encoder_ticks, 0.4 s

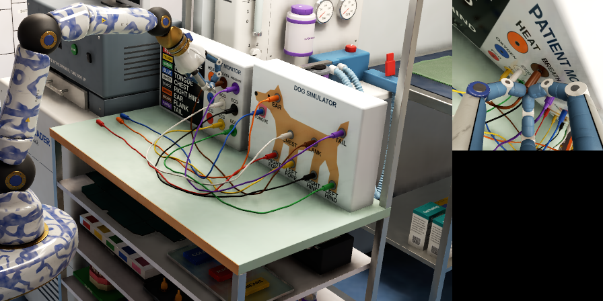R joints 11 9 14 90 -14 42 78, 634 -22 180, 65 -11 -75, 23 -92 33, 4, tips 0 -11 133, 8 5 131, -7 5 134. Torso joints 369. Base. Camera -543 -1580 842, 57 72 -40, 80 -60 5
2178,2146,2207,3068,1886,2523,2938,4,0,-11,133,8,5,131,-7,5,134,369,0,0,2048

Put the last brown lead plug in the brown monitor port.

2174,2155,2207,3055,1881,2526,2943,1,0,-9,132,9,5,132,-4,3,132,369,0,0,2048
